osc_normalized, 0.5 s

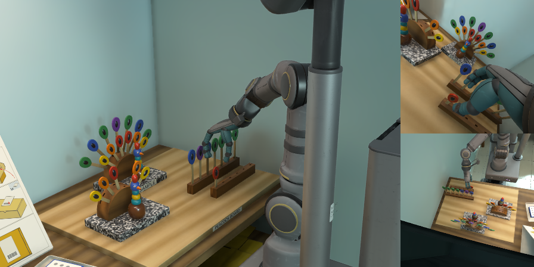R 383 -178 136, 0 17 -98, 100 0 0, 46, tips 12 10 104, 18 69 105, 4 69 105. Base. Camera -407 950 717, 56 -75 -35, -81 -59 -2

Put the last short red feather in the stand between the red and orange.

[-0.002, 0.029, -0.216, 0.000, 0.000, 0.000, 0.33, -0.003, 0.036, 0.001, 0.000, -0.059, 0.001, 0.000, -0.060, 0.001, 0.000, 0.000, 0.000]
